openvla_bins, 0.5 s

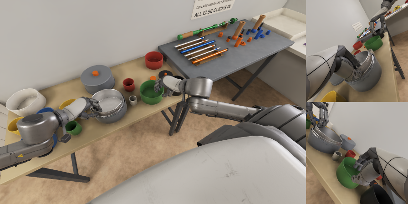R 41 -51 677, -29 34 89, -72 -69 3, 24, tips 15 30 134, 25 71 135, 7 70 135, -11 71 131. L -269 47 611, 22 26 94, -45 88 -14, 4, tips 17 -39 134, 25 -60 136, 6 -59 134, -12 -61 131. Base. Camera 622, 0 -57 -82

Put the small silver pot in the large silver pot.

128 128 128 128 128 128 59 128 128 128 128 128 128 128 128 128 128 128 128 127 121 119 128 128 128 49 127 132 128 128 125 128 129 123 129 128 125 128 128 128 128
